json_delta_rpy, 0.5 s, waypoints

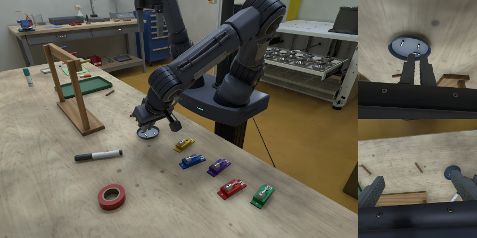R 377 -16 309, 0 0 -100, 0 100 0, 110. L 531 159 44, -2 -54 -84, 100 -3 0, 8. Camera 843 699 434, -55 -66 -50, -77 64 -1

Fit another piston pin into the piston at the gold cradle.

{"right": {"position": {"x": -0.2, "y": 0.2, "z": 0.0}}, "left": {"position": {"x": 0.5, "y": -4.4, "z": -23.9}, "rotation": {"roll": -5.8, "pitch": 0.0, "yaw": -0.6}, "grip": 0.08}}
